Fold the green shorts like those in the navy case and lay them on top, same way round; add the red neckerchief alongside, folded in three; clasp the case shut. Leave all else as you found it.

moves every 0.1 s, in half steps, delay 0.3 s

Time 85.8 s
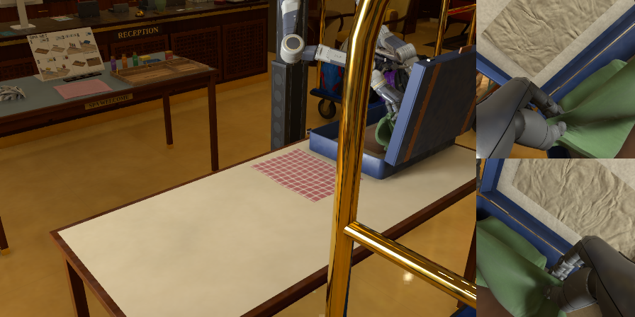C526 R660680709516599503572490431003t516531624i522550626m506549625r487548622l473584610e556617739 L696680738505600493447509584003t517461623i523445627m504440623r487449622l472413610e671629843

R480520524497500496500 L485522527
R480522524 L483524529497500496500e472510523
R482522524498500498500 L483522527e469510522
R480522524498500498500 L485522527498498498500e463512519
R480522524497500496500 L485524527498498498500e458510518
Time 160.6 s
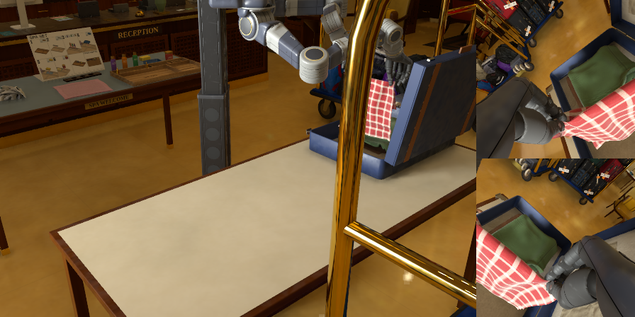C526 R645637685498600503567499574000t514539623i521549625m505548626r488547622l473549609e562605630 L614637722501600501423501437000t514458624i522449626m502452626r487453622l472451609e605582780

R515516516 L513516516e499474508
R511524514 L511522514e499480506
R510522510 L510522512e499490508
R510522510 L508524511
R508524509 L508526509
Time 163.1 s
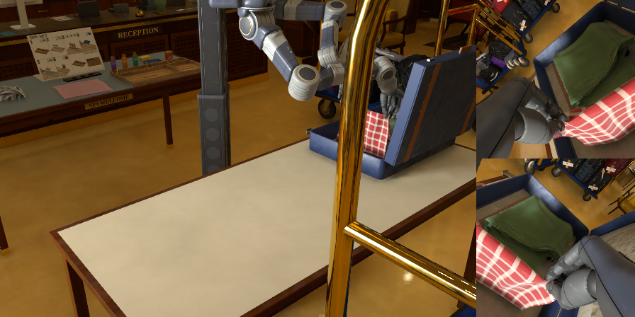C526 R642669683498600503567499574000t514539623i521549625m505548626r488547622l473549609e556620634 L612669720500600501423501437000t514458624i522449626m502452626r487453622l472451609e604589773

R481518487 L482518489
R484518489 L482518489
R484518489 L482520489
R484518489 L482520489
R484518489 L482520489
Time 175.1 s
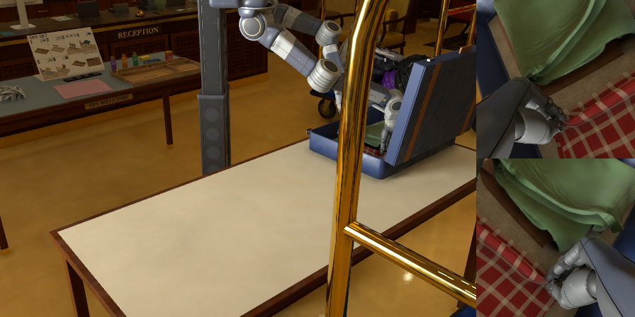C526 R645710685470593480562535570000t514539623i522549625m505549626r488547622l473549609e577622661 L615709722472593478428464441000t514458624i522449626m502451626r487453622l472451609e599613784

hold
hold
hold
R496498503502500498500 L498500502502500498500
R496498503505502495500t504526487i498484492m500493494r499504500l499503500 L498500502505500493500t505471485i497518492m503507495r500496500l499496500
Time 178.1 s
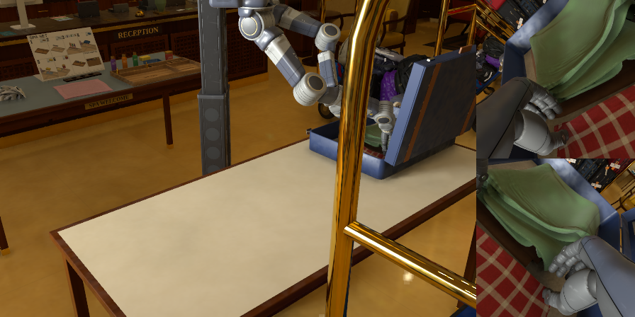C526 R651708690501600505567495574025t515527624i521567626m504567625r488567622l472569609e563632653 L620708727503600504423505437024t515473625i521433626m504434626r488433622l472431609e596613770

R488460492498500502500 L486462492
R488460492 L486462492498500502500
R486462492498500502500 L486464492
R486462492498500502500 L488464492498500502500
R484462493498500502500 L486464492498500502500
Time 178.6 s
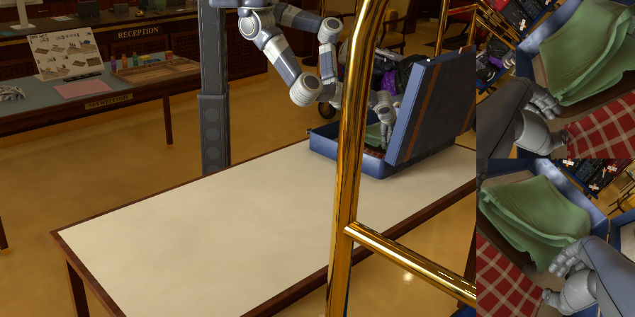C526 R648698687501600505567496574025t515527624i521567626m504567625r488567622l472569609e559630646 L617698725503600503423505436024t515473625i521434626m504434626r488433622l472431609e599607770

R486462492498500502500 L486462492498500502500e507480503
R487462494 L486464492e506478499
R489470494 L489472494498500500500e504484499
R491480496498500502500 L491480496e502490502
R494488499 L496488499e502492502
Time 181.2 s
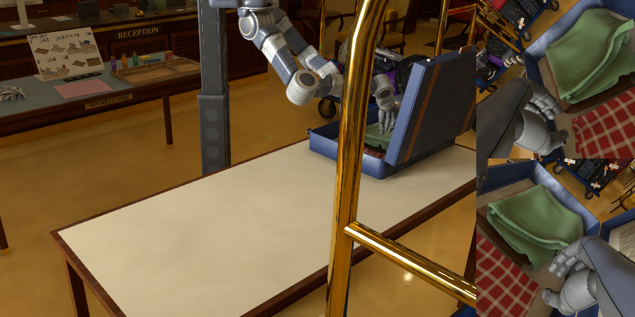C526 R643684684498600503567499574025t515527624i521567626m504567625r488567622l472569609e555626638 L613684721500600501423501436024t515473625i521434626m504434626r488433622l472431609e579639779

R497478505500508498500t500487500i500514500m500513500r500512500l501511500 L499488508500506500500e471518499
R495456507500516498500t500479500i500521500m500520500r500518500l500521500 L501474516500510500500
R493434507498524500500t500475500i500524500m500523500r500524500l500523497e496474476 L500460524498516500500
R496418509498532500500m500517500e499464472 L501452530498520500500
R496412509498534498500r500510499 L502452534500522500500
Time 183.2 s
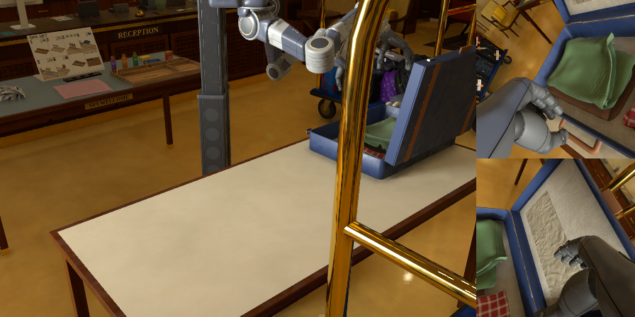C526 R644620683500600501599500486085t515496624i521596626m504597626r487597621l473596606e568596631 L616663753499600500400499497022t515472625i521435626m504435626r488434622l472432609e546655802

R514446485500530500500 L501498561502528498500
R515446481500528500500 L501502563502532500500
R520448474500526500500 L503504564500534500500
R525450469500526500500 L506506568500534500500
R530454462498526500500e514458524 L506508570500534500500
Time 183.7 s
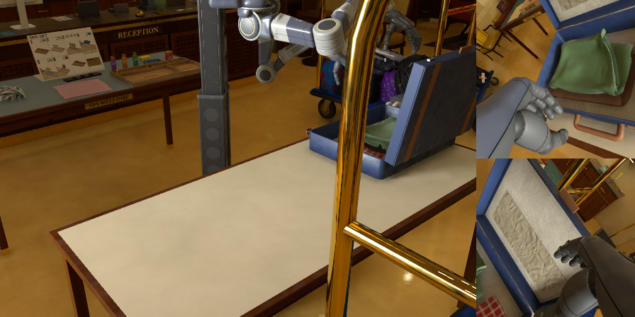C526 R647603680500600500590500456085t515496624i521596626m504597626r487597621l473596606e575583637 L617662769500600500402500521022t515472625i521435626m504435626r488434622l472432609e534657799

R533464458498526500500e512462522 L504508570500534500500
R537478455500522500500e509474519 L500508569502534500500
R541492448500518498500 L497508565502534500500e516488546
R548506441500514498500 L497510562500532500500
R548514439500510498500 L496510556500530500500
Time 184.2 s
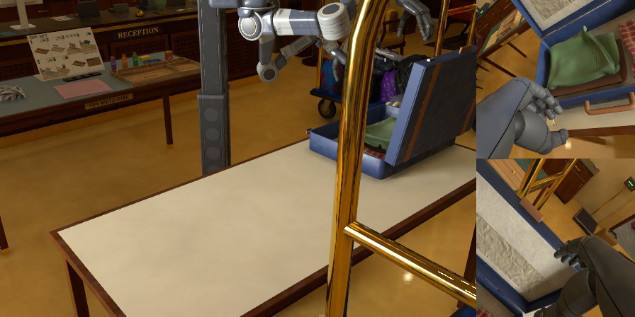C526 R655590670500600500576500435085t515496624i521596626m504597626r487597621l473596606e579573643 L619664788500600499414500551022t515472625i521435626m504435626r488434622l472432609e535656803

R540514450498508498500 L495508541500524500500
R526512465 L495506527500514500500
R511506482 L494502513500506500500
hold
L498498500
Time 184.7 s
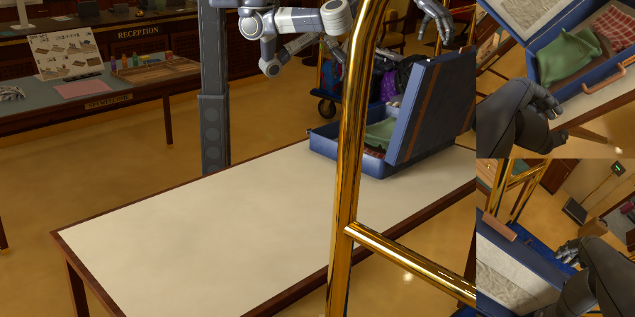C526 R668592655500600500567500426085t515497624i521596626m504597626r487597621l473596606e582571647 L619666804500600500432500573022t515472625i521435626m504435626r488434622l472432609e539653813

hold
hold
hold
L497500496
R496500501 L497500496
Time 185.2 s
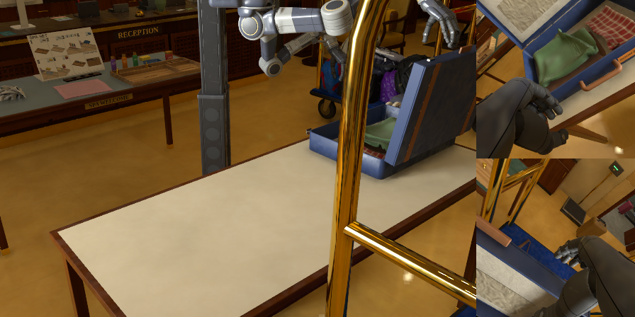C526 R669593653501600500567499425085t515497624i521596626m504597626r487597621l473596606e582571648 L619667806500600500434500575022t515472625i521435626m504435626r488434622l472432609e539653814

hold
hold
hold
Rt500501500r500498500l500499501
R498502498t500509500i500492500m500491500r500494500l500495502
R501504496502502502500t500505501i500499500m500499500r500495500l500497501
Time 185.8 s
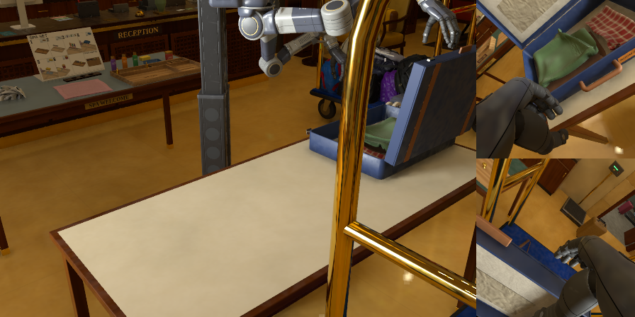C526 R669593653501600500567499425085t515497624i521596626m504597626r487597621l473596606e582571647 L619667805500600500434500575022t515472625i521435626m504435626r488434622l472432609e539653814

R501506494t501519501i500492501m500495500r500496500l500498501
R501506494500500500500t500503500i500497500m500495500r500495500l500496501
R501508492t500499499i500499499m500495500l500496501
R501508492t499496499i500500499m500497500
R501508494i500497500
R503506493t500512499i500494500m500496499
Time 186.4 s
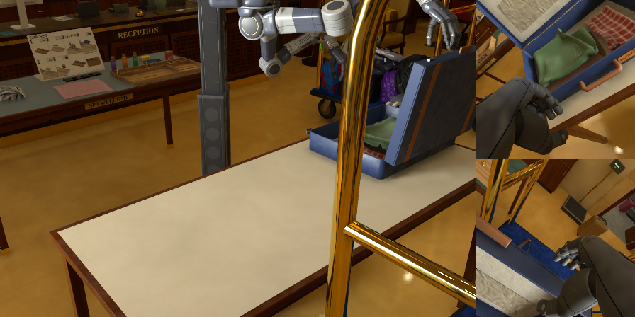C526 R670594652500600500566500425063t516511626i521589626m504590626r487590621l473591608e582572648 L619667805500600500434500575022t515472625i521435626m504435626r488434622l472432609e539653814

R503506493t502526497i500487500m500492499
R501508496502500502500t500498500i500500499m500501500
R499508496i500504500m500503501
R499508496m500504500
R499508496m500501500
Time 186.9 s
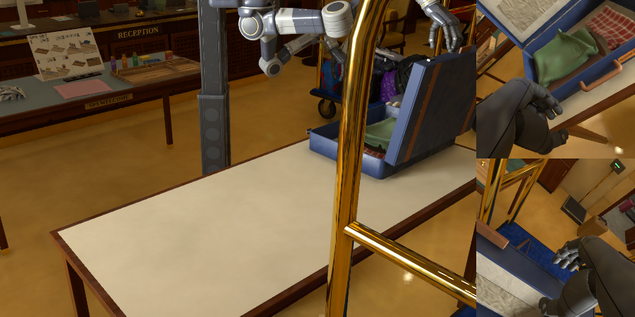C526 R672597650500600500566500425049t515519624i521582626m504583625r488587621l473589609e583573648 L619667805500600500434500575022t515472625i521435626m504435626r488434622l472432609e539653814

R499508496
R499510496
R500510498
R498510498
R496510501
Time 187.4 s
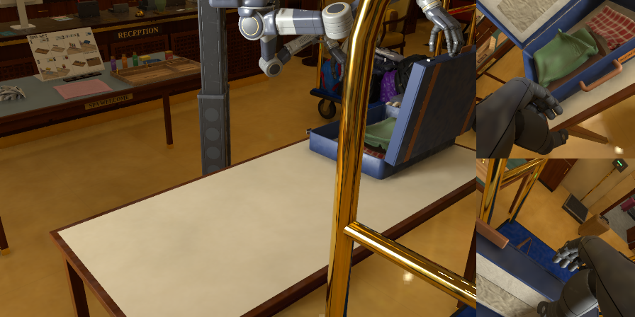C526 R672599649499600501566502425063t515508624i521586626m504586625r488587621l473589609e583574648 L619667805500600500434500575022t515472625i521435626m504435626r488434622l472432609e539653814

R496510501500502502500
R496510501
R496510501502500500500
R496510499
R496510499
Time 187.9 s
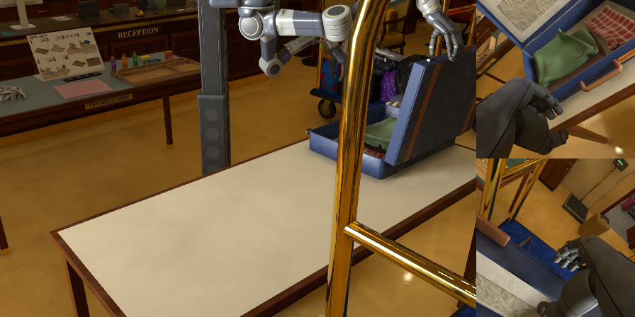C526 R673603648498600502566502425063t515508624i521586626m504586625r488587621l473589609e583576648 L619667805500600500434500575022t515472625i521435626m504435626r488434622l472432609e539653814

R498510500
R498510500
R496508501
R496508501e500500500
R496510501e500500500
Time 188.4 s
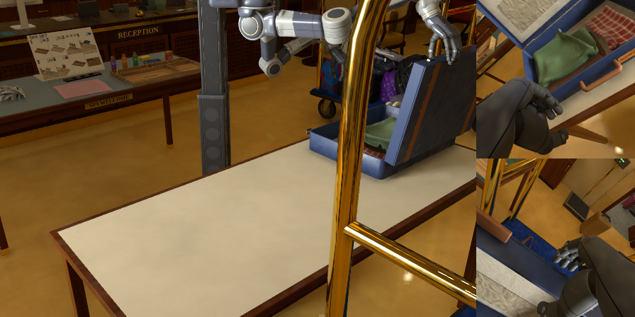C526 R673606648498600502566503425063t515508624i521586626m504586625r488587621l473589609e583578647 L619667805500600500434500575022t515472625i521435626m504435626r488434622l472432609e539653814

R496510501
R496508503
R496510501500500502500
R496510501
R496510503
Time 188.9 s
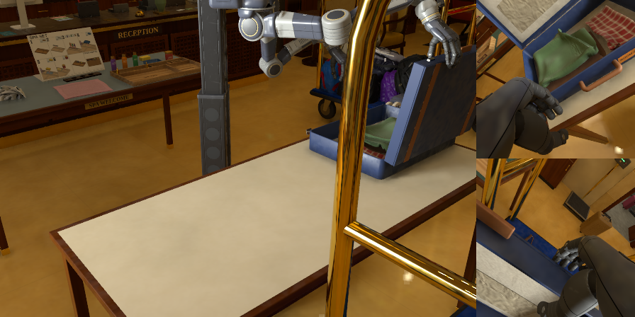C526 R672609648498600502566503425063t515508624i521586626m504586625r488587621l473589609e582579646 L619667805500600500434500575022t515472625i521435626m504435626r488434622l472432609e539654814

R496510503
R496510501
R494510501502500500500
R494508501
hold
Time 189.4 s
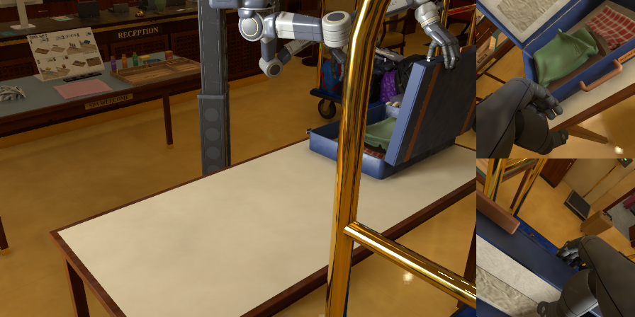C526 R672612649497600502566504425063t515508624i521586626m504586625r488587621l473589609e582581646 L619667805500600500434500575022t515472625i521435626m504435626r488434622l472432609e539654814

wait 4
R496498499
hold
hold
Rt500501500m500499500r500499500l500499500
R496498503t500503500i500499500r500498500
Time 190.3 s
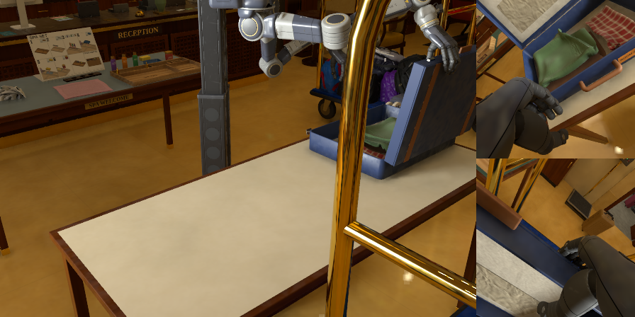C526 R672614649497600503566504425063t515508624i521586626m504586625r488587621l473589609e582582646 L619667805500600500434500575022t515472625i521435626m504435626r488434622l472432609e539654814

R493498505498498498500t501508500i500497500m500498500
R489496508t500502500i500499500m500499500
R489496508498500498500t500498500
R490496510498500498500
R490496510498498498500
R490496510498498498500 L498500500
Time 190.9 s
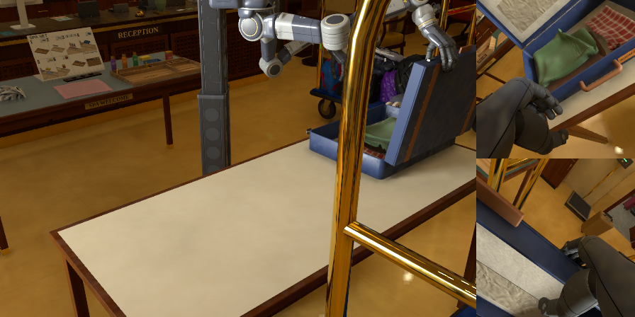C526 R671613650498600502566503425057t515512625i521584626m504585625r488586621l473587609e581582645 L619667805500600500434500575022t515472625i521435626m504435626r488434622l472432609e539654814

R488496512l500498501
R488496512497500496500
R490496512i500499500
R490496510498498498500l500497501
R490496510498498498500
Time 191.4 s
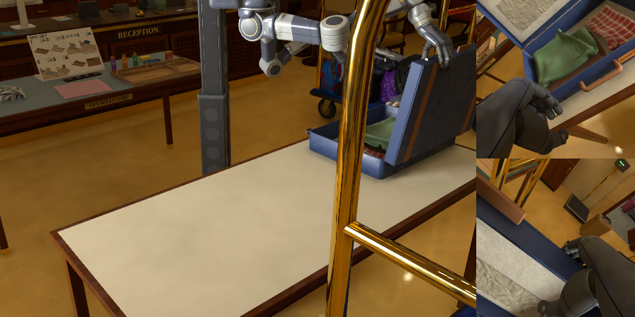C526 R669613652500600500567500426061t515509625i521585626m504585625r488586621l472589609e580583643 L619667805500600500434500575022t515472625i521435626m504435626r488434622l472432609e539654814

R490498512
R490498512498500498500l501497501
R490498512497498496500
R490498510l501498500
R490498510500500498500l501497500
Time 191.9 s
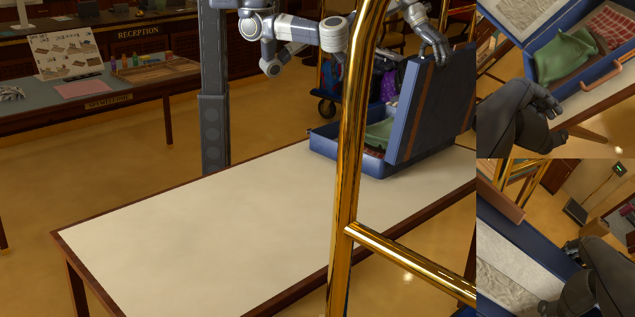C526 R667612655501600498568498427061t515509625i521585626m504585625r488586621l472588609e579584642 L619667805500600500434500575022t515472625i521435626m504435626r488434622l472432609e539654814

R490498512l501498500
R490498512498500498500
R488498510498498498500e497496496
R488498510498498498500l501499500
R490498512
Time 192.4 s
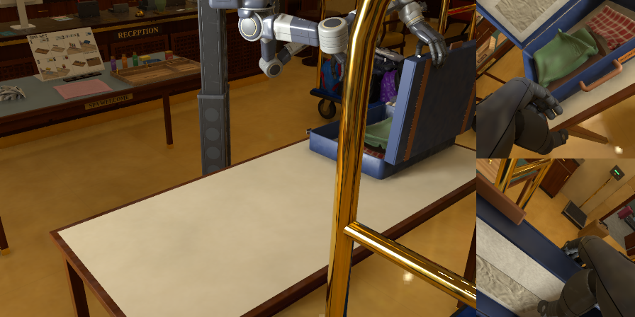C526 R665612657503600496569495427061t515509625i521585626m504585625r488586621l472587609e578584641 L619667805500600500434500575022t515472625i521435626m504435626r488434622l472432609e539654814

R490498512500500498500
R490498512498500498500
R490498510498498498500
R490498510498498498500i500498500
R490498510l500500501
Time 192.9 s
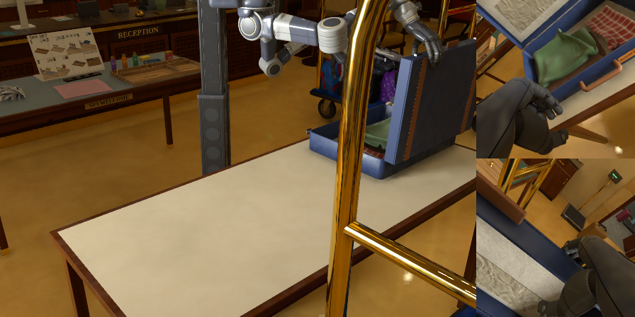C526 R663611660505600495569493428061t515509625i521586626m504585625r488586621l473586609e578584640 L619667805500600500434500575022t515472625i521435626m504435626r488434622l472432609e539653814

R490498510500500498500
R490500510499498496500
R490500510i500498500l501497500
R490500510498500498500l501496500
R490500510498500498500l501499500
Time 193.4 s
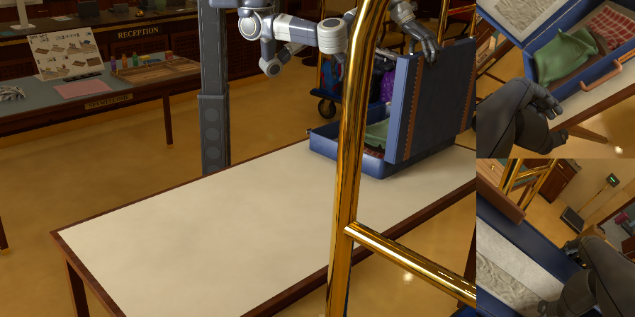C526 R661611662507600493570490429061t515509625i521585625m504585625r488586621l472588610e577584640 L619667805500600500434500575022t515472625i521435626m504435626r488434622l472432609e539653814

R490498510l500502499
R490498510498498498500l499503499
R490498510
R490498510498500498500l499501500
R490500510500500498500l500499500
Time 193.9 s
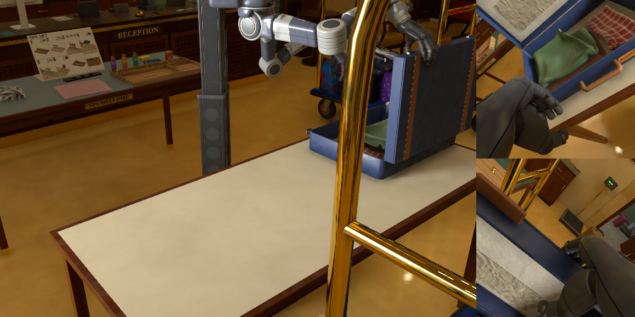C526 R659611665508599491570488430061t515509625i521585625m504585625r488586621l473587609e577585639 L619667805500600500434500575022t515472625i521435626m504435626r488434622l472432609e539653814

R488500510500498498500i501497500
R488498510498498498500
R490500510498498498500
R492500510
R490500510500500498500
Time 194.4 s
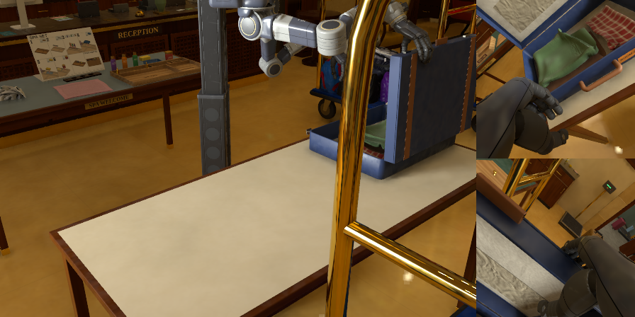C526 R657611667510599490571486431061t515509625i521585625m504585625r488586621l472587609e577585639 L619667805500600500434500575022t515472625i521435626m504435626r488434622l472432609e539653814

R490500510498498498500i500497500
R490500510498498498500
R490500510e500496500
R490500510500498498500i499496500
R490500510498498498500
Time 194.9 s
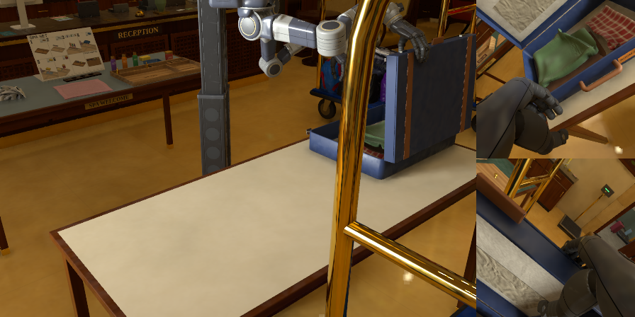C526 R655611669512599488571483432061t515509625i521585625m504585625r488586621l472587609e576586639 L619667805500600500434500575022t515472625i521435626m504435626r488434622l472432609e539653814

R490500510498500498500
R490500510498500498500
R490500510498498498500i500498500
R489500508500498498500
R489500508500498498500
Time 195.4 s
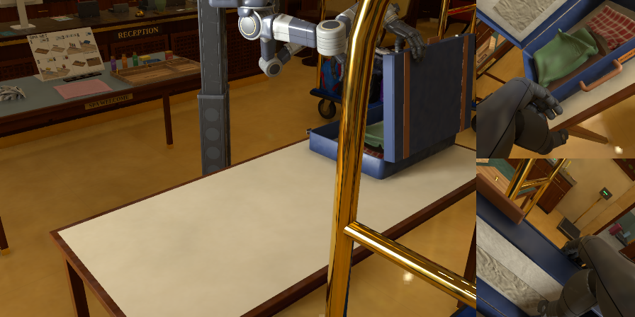C526 R653611672514598487571481433060t515509625i521584625m504585625r488586621l472587609e576586639 L619667805500600500434500575022t515472625i521435626m504435626r488434622l472432609e539653813

R489500508498500498500
R490500510498500498500i501499500
R490500510
R489500508500498498500
R489502508498498498500
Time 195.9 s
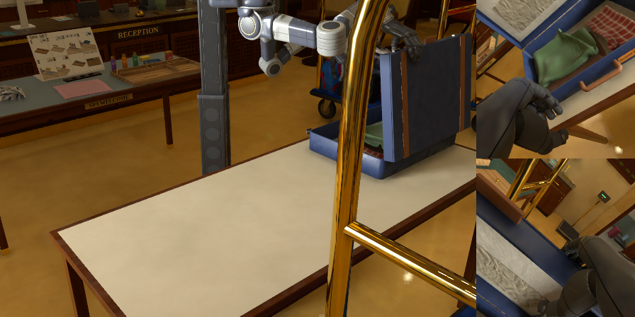C526 R651612674516598485572478434060t515509625i521584625m504585625r488586621l472587609e577586639 L619667805500600500434500575022t515472625i521435626m504435626r488434622l472432609e539653813

R491502508498498498500
R492500510i500499500
R490500510500500498500
R490502510497500496500
R490502510
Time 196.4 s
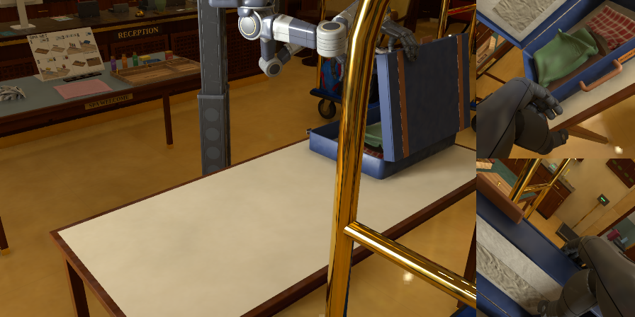C526 R649612676517597484572476435060t515509625i521584625m504585625r488585621l472587609e577587639 L619667805500600500434500575022t515472625i521435626m504435626r488434622l472432609e539653813

R491500508500498498500
R494500503
R496500501i499499500
hold
hold
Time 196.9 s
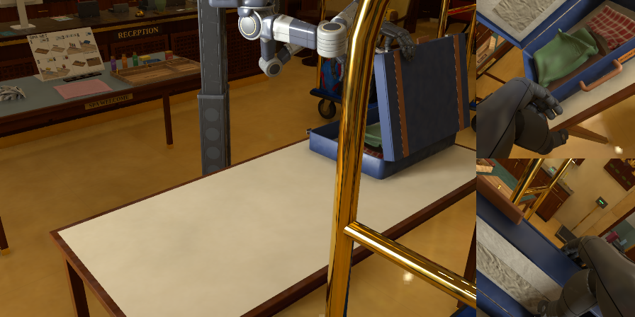C526 R647613679520597483572474436060t515509625i521585625m504585625r488586621l472587609e577587640 L619667805500600500434500575022t515472625i521435626m504435626r488434622l472432609e539653813

Ri500499500
Re504534511
Re506566523
Re505574530
R498498500i501499500e504570536
Re503568540
Re501564542
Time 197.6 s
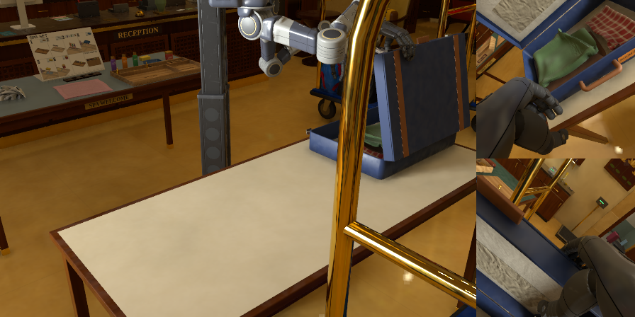C526 R647613679520597483572474436061t515509625i520585625m504585625r488585621l472587609e577595642 L619667805500600500434500575022t515472625i521435626m504435626r488434622l472432609e539653814

Re500560547
Re499554549
R498500498e497550551
Re495546554
Re496540558
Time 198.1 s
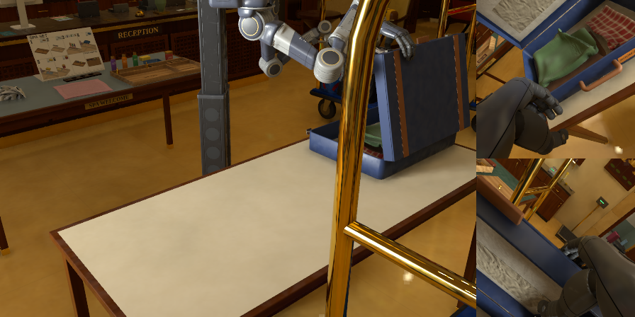C526 R647613679519597483573474436060t515509625i521585625m504585625r488585621l472587609e578613653 L619667805500600500434500575022t515472625i521435626m504435626r488434622l472432609e539653814

Re494536558
Re492534560
Ri499500500e492528560
Re492524560
Re493520562
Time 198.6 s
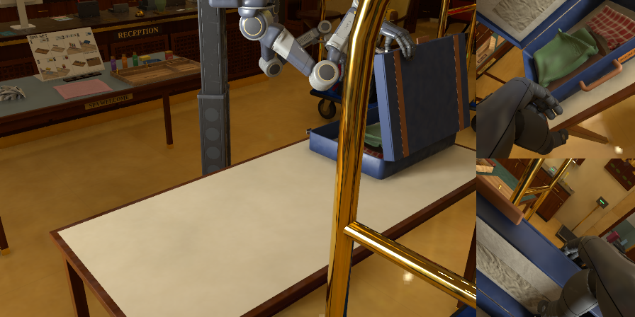C526 R647613679519597483573475436060t515509625i521585625m504585625r488585621l472587609e577625667 L619667805500600500434500575022t515472625i521435626m504435626r488434622l472432609e539653814

R498500498498502500500e491516563
Re491512563
R496498499e489510563
Re489506563
R498498498e487500563
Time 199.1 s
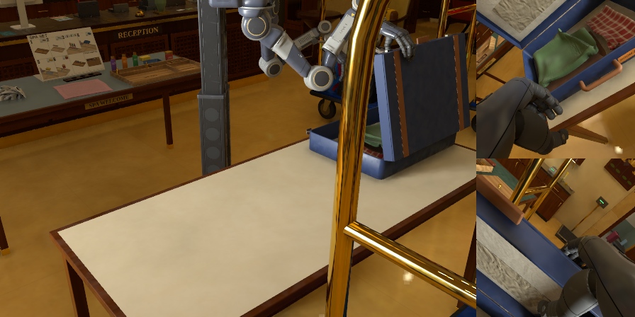C526 R648613679519597483572474436060t515509625i521585625m504585625r488585621l472587609e575632685 L619667805500600500434500575022t515472625i521435626m504435626r488434622l472432609e539653814

Re487496561
R492500503498500498500e486500545
R488502510497498496500e486508523
R481506518497498494500i501499500
R472508527495496495500
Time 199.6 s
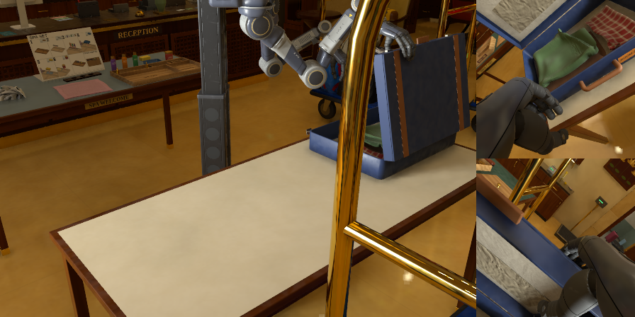C526 R647613679519597483572474436060t515509625i521585625m504585625r488585621l472587609e572632702 L619667805500600500434500575022t515472625i521435626m504435626r488434622l472432609e539653814

R469510532495496493500
R469512532495496493500
R469512530495496493500
R471514530495496493500
R471516530495496493500
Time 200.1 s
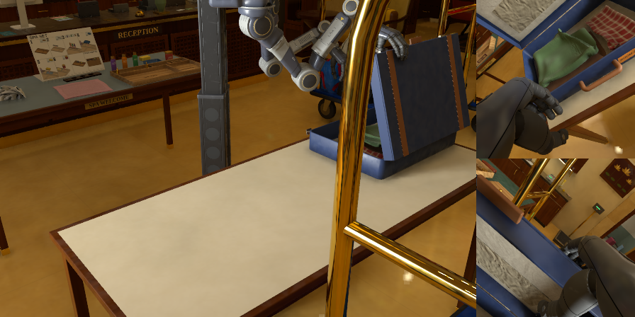C526 R643615685524595480573468439061t515509625i521585625m504585625r488585621l472587609e565638706 L619667805500600500434500575022t515472625i521435626m504435626r488434622l472432609e539653814

R471518530495496493500
R471518530495496493500e458524501
R472520527495496493500e458522501
R472522527495496493500
R472520525495496493500
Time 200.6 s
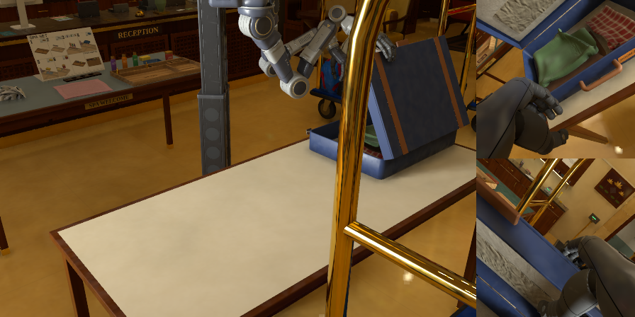C526 R635619694532592475572460444060t515509625i521585625m504585625r488585621l472587609e555645705 L619667805500600500434500575022t515472625i521435626m504435626r488434622l472432609e539653814

R474522525495496493500
R474524525495496493500
R474526525495496493500
R474526525495496493500
R474526523495496493500
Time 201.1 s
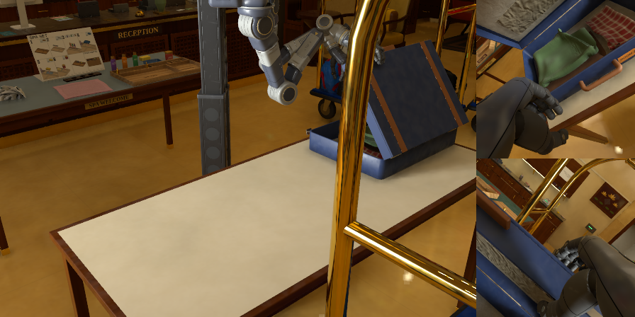C526 R629625702539587472571452449061t515509624i521585625m504585625r488585621l472587609e543651703 L619667805500600500434500575022t515472625i521435626m504435626r488434622l472432609e539653814

R476526523496496491500
R475528521496496491500
R475530521495496493500
R477532520495496493500t499500500
R477532520497496492500
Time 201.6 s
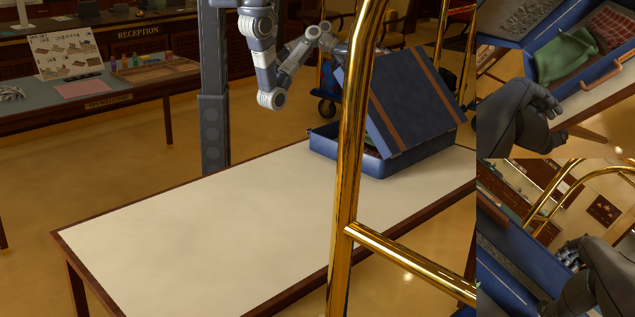C526 R623632709547582469569443455061t516509625i521585625m504585625r488585621l472587609e533655698 L619667805500600500434500575022t515472625i521435626m504435626r488434622l472432609e539653814

R479532518497496492500
R479532518495496493500t498501500
R479534518495496493500
R481536518497494492500t498502500
R480536516497494492500
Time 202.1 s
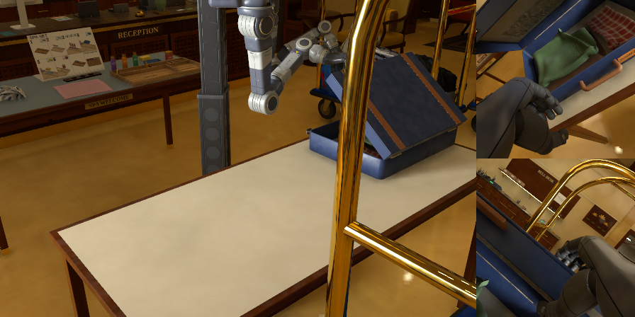C526 R617641716554577467566436460062t516508624i521585625m504585625r488585621l472587609e525657692 L619667805500600500434500575022t515472625i521435626m504435626r488434622l472432609e539653814

R480536514497496492500
R482536513497496492500
R484536513497496492500t498502499
R484538513497496492500
R484538511496496491500t498502500
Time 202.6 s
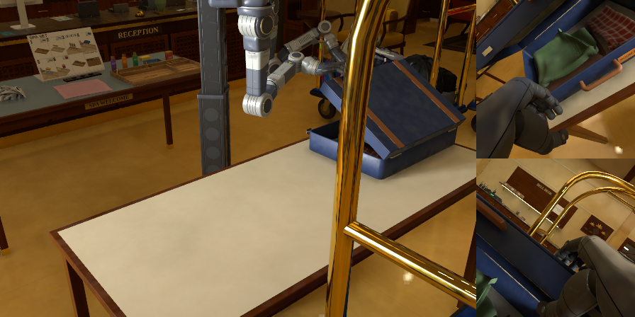C526 R612651721561571466562430466062t515508624i521585625m504585625r488585621l472587609e520657686 L619667805500600500434500575022t515472625i521435626m504435626r488434622l472432609e539653814

R486538511496496491500t498502500
R485540509495494493500
R485540509495494493500
R487540508497496492500
R489540506499496492500
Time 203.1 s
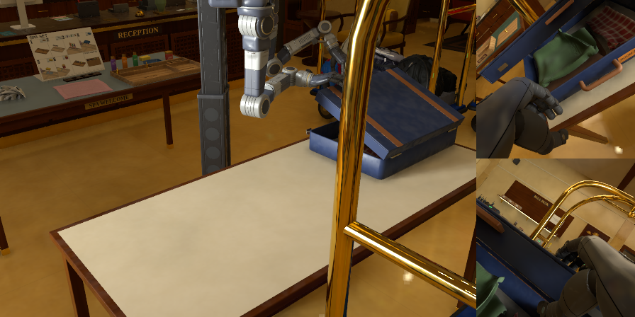C526 R609661726569564465557423471061t515508624i521585625m504585625r488585621l472587609e517657684 L619667805500600500434500575022t515472625i521435626m504435626r488434622l472432609e539653814

R491542506497496492500
R491536504497496492500t498502501
R492526501
R496516499500498498500
Rt498503500
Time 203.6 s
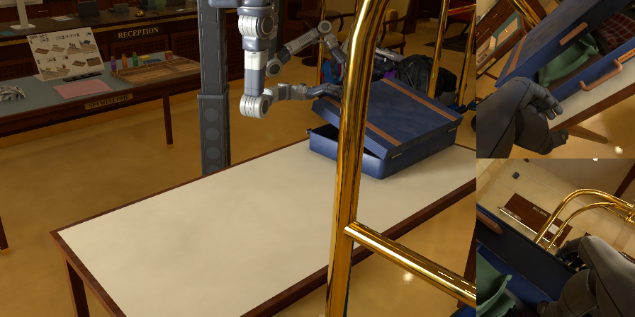C526 R606673729575557466552418477061t515509624i521585625m504585625r488585621l472587609e517657683 L619667805500600500434500575022t515472625i521435626m504435626r488434622l472432609e539653814

hold
Rt500503500i499497500m500499500r500494500l500494500
Rt500507500i499495500m500498500
R499498494
R497502496500500500500t499505500i500497500
